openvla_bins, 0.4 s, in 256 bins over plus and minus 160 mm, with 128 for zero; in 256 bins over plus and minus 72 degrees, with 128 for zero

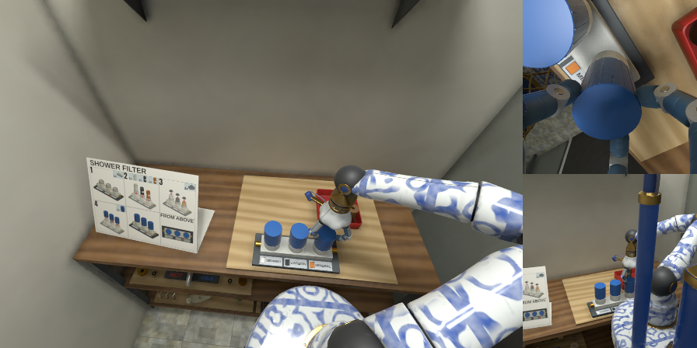R 209 186 728, -1 68 73, 94 -24 24, 51, tips 0 -36 146, 25 19 146, -23 25 146. Base. Head 5 47. Camera 816, 0 -68 -73

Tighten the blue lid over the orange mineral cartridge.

128 128 128 128 128 128 106 128 122 128 134 130 129 123 132 128 128 128 128 128 128
